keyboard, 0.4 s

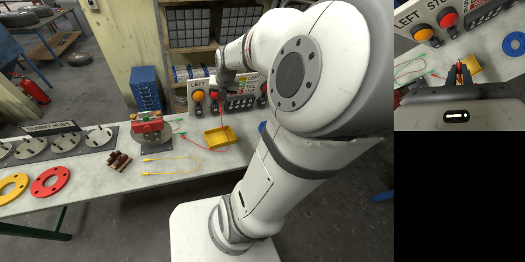R 110 393 542, 6 93 37, 98 1 -18, 13. Base. Head -10 49. Camera 654, 0 75 66, 100 0 0

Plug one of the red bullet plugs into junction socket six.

> d82 r30 w42 q6 x12
